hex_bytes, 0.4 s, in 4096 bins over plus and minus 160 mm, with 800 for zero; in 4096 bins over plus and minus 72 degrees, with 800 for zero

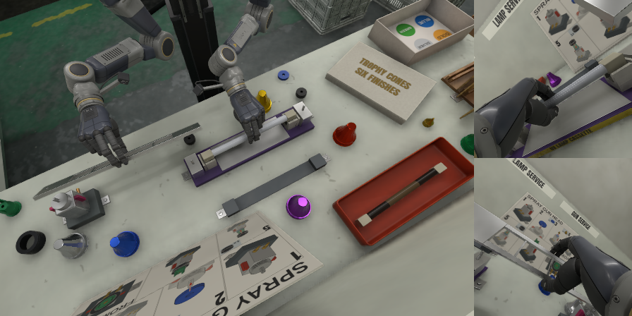R -318 532 242, 32 71 -63, 32 -71 -63, 56, tips 15 11 124, 24 82 126, 6 82 125, -11 43 56, -22 42 51. L 7 647 351, 21 88 -42, -41 48 78, 0, tips 15 -44 121, 23 -59 125, 6 -56 123, -10 -43 56, -22 -42 51. Base. Camera 697, -5 92 40, 100 5 0

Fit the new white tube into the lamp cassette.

80080080080080080091B800800800800800800800800800800800800800800800808800802800800800CF17FF8BE81B7FD75A80A80175981180180F8377FC81A826800800800
